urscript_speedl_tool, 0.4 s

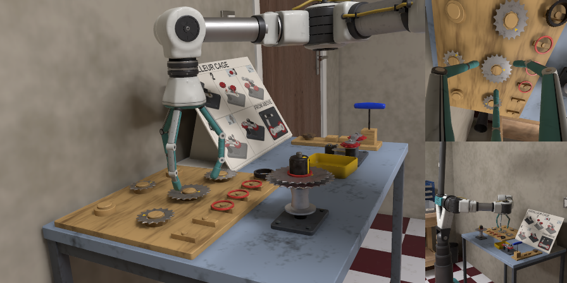R -69 263 820, -4 100 1, 66 3 -75, 93, tips 0 -53 200, 46 26 200, -45 26 200. Camera 322, -2 23 97, 100 7 0

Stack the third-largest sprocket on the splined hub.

speedl(in_tool([0.000, -0.001, 0.005, -0.01, 0.02, -0.01]), a=5)
rq_move(120)
set_thumb([0.000, 0.000, 0.000])
set_index([0.000, 0.000, 0.000])
set_middle([0.000, 0.000, 0.000])
